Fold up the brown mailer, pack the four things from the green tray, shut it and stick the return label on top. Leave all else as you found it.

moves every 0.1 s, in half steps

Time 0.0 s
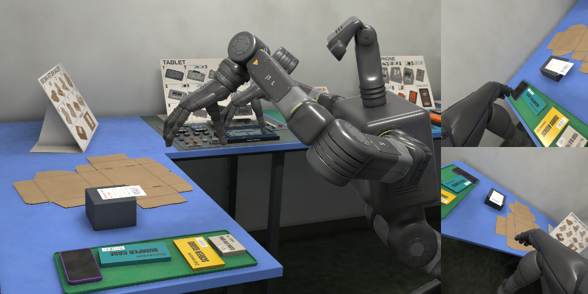C515 R524600660500600500400500491096t515488623i521606624m504606625r487607622l472604602e546578737 L493580557500600500600500509096t515512623i521394624m504394625r487393622l472396602e562569505

R503498500 L503498500
R503492500 L503492500
R503480500e499496496 L506478501e492500506
R506464501500500503500e502486493 L507462502500500503500e493492511
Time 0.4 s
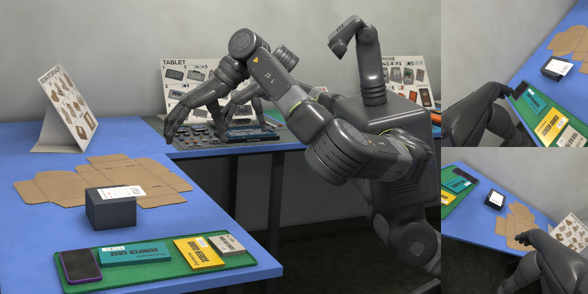C515 R524597660500600500400500491096t515488623i521606624m504606625r487607622l472604602e546578736 L494578557500600500600500509096t515512623i521394624m504394625r487393622l472396602e561569505

R506452501e508472494 L507450502e497478513
R506446501e506468492 L506444501e496472517
R503446500e506466492 L504444499e496470517
R502454499e508470494 L500454500e499472514
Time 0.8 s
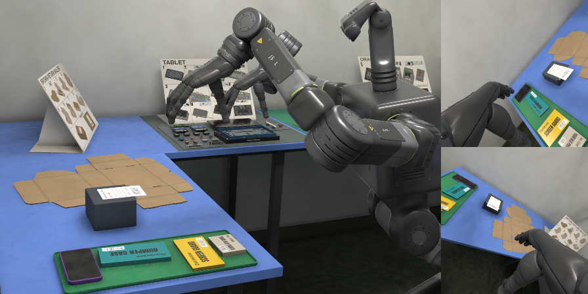C515 R525587660499600500400499491096t515488623i521606624m504606625r487607622l472604602e548572735 L495567557499600500600501509096t515512623i521394624m504394625r487393622l472396602e560564508

R502456499e512466495 L500456500e503468513
R502454499e513462497 L501454502e505464512
R503454500e513462497 L503454500e505464512
R501454502e513464497 L502456499e505464512
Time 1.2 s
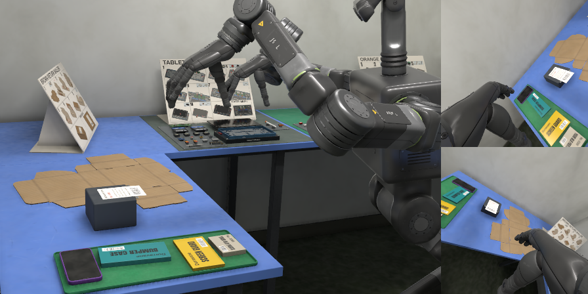C515 R525578660499600500400499491096t515488623i521606624m504606625r487607622l472604602e550564734 L495558557499600500600501509096t515512623i521394624m504394625r487393622l472396602e561557511

R500452500e513462497 L500454500e505462512
R500452500e510462497 L500452500e505462512
R500456500e509464495 L500456500e503464513
R500456500e508466494 L500456500e500466513
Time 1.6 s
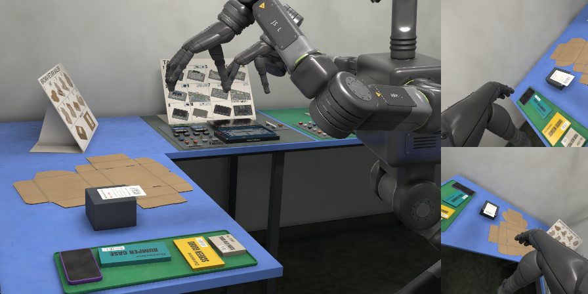C515 R524569660499600500400499491096t515488623i521606624m504606625r487607622l472604602e552557733 L494549557499600500600501509096t515512623i521394624m504394625r487393622l472396602e562549513

R500456500e506466495 L500458500e500468513
R500462500500500500500e505472493 L500462500500500500500e499474514
R501470502e506478495 L500472500e497480513
R502478499e505486496 L500478500e497488513
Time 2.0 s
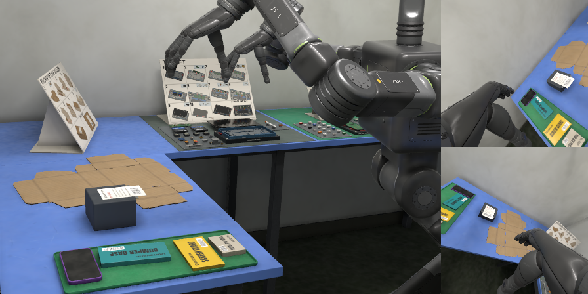C515 R524562660499600500400499491096t515488623i521606624m504606625r487607622l472604602e553551732 L494543557500600500600500509096t515512623i521394624m504394625r487393622l472396602e562543516

R502490499500500500500e501498494 L500492500e495500509
L500498500500500500500e497506505
L502500499
R501496502500500500500
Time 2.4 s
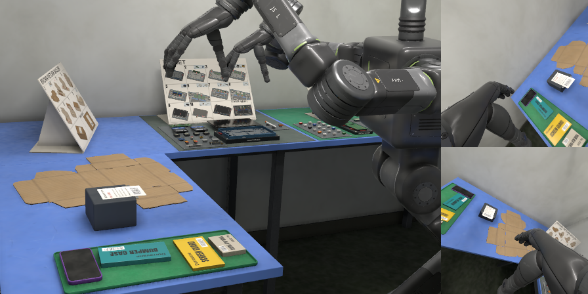C515 R524562660500600500400500491096t515488623i521606624m504606625r487607622l472604602e554551732 L493543557500600500600500509096t515512623i521394624m504394625r487393622l472396602e561544517

R503496500 L506494501500500500500
hold
L503496500 B500498501
B501492503
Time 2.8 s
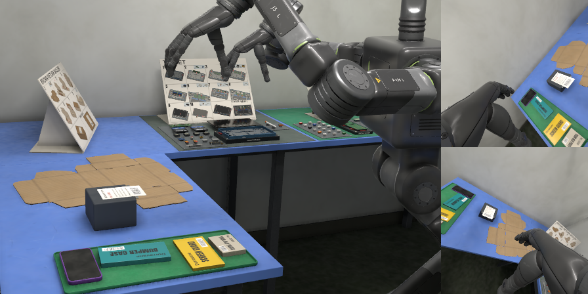C515 R524562660500600500400500491096t515488623i521606624m504606625r487607622l472604602e553551732 L494542557500600500600500509096t515512623i521394624m504394625r487393622l472396602e561544517

B503484506
B505475509
B506467512
B507460515
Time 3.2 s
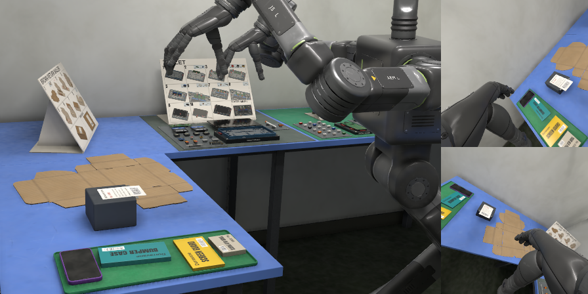C515 R520562668500600500401500488096t515488623i521606624m504606625r487607622l472604602e549551740 L492543564500600500599500512096t515512623i521394624m504394625r487393622l472396602e561544525

B509454518
B510448520
B511444522
B512439523
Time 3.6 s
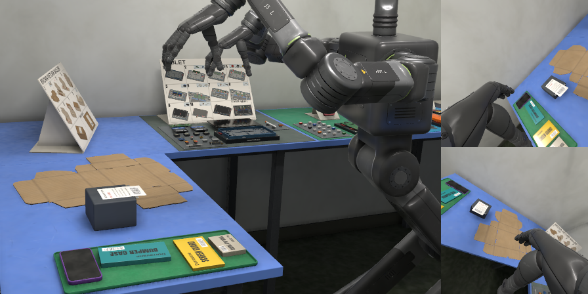C515 R511562683500600500402500482096t515488623i521606624m504606625r487607622l472604602e536551755 L490542578500600500598500518096t515512623i521394624m504394625r487393622l472396602e561544542

B513435525
B513434525
B513433525
B513432526
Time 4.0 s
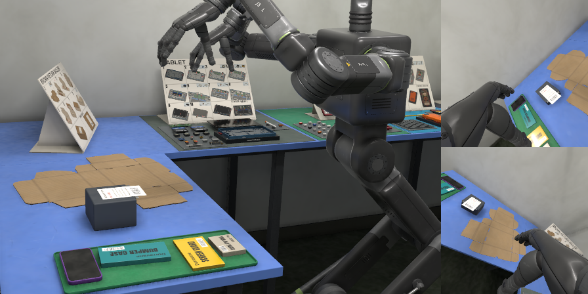C515 R498562703500600500403500475096t515488623i521606624m504606625r487607622l472604602e518551775 L485542596500600500597500525096t515512623i521394624m504394625r487393622l472396602e559544564

B513433526
B513436525
B512438523
B511442522
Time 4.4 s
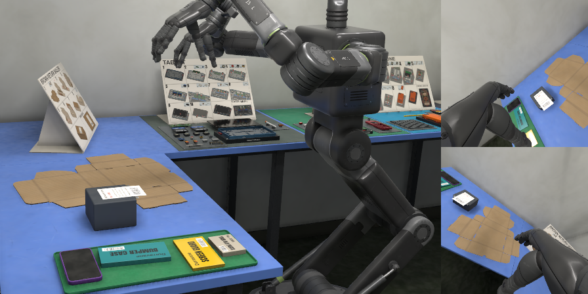C515 R485562719500600500405500468096t515488623i521606624m504606625r487607622l472604602e499551794 L479542612500600500595500532096t515512623i521394624m504394625r487393622l472396602e555544586

B510446521
B509451519
B508459515
B507466513
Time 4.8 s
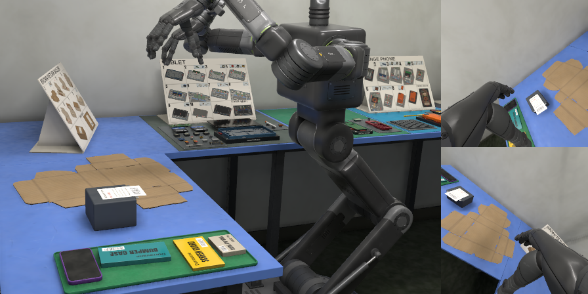C515 R475562730500600500407500463096t515488623i521606624m504606625r487607622l472604602e484551807 L475542623500600500593500536096t515512623i521394624m504394625r487393622l472396602e552544602

B505474510
B503481507
B502489504
hold
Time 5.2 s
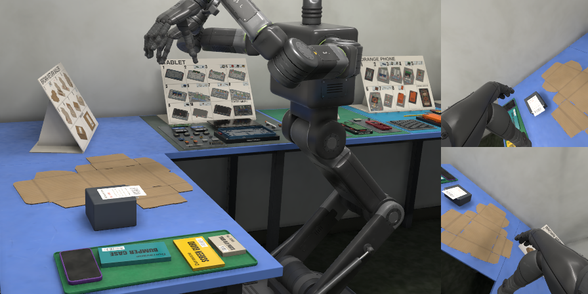C515 R471562735500600500408500461096t515488623i521606624m504606625r487607622l472604602e477550811 L473542628500600500592500539096t515512623i521394624m504394625r487393622l472396602e550544609

hold
hold
R472530500500498500500e513502525 L495538507500498500500
R440562500502496499500e518516537 L487580516502496499500
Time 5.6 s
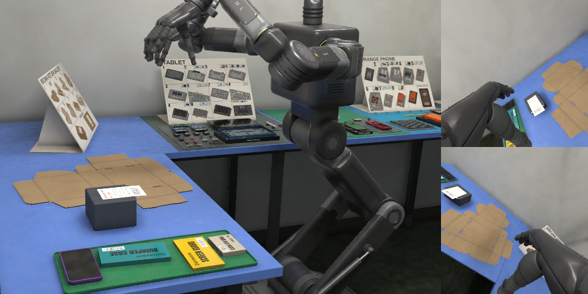C515 R467565734500600501408500461096t515488623i521606624m504606625r487607622l472604602e478551813 L472547628500600500592500539096t515512623i521394624m504394625r487393622l472396602e550545609

R422582503500496497500 L483608520500496497500
R422580500500496497500 L484604518500496497500
R423580499502496499500 L486604517502496499500
R425580497500496500500 L487602519502494499500
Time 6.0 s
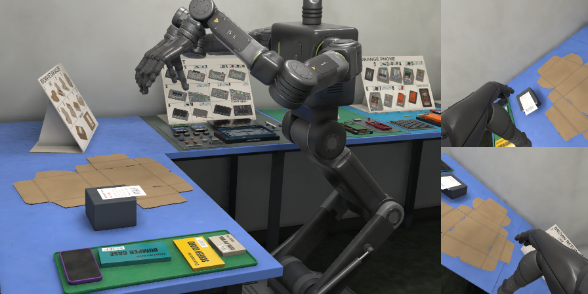C515 R451581734502600502409503458096t515488623i521606624m504606625r487607622l472604602e481557818 L468569631502600501591498542096t515512623i521394624m504394625r487393622l472396602e551557609

R423582499500496500500 L486604517502494499500
R423580502500496500500 L487602519502496499500
R422580500500496500500 L486604517502496499500e505546509
R423580499500496500500 L486602517502496499500
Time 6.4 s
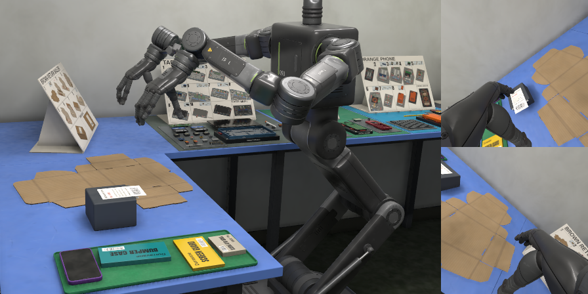C515 R436598734503600502411504455096t515488623i521606624m504606625r487607622l472604602e482564817 L465590635503600502589496545096t515512623i521394624m504394625r487393622l472396602e552567610

R424580496502494499500 L484602516502494499500
R423582499 L486604517502494499500
R423582499500496500500 L484604518500496497500
R423580499500496500500 L484602518502496499500
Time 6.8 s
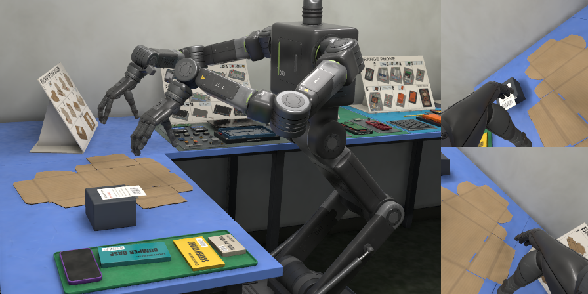C515 R420614733505600503412506452096t515488623i521606624m504606625r487607622l472604602e481570812 L462611639505600503588494548096t515512623i521394624m504394625r487393622l472396602e551577614

R425580497499496498500 L486602517502496499500e495540522
R429580496500496500500 L489602515502494499500e495538525
R443582498500496500500 L491594510e496536524
R462582498 L495586509e501534523
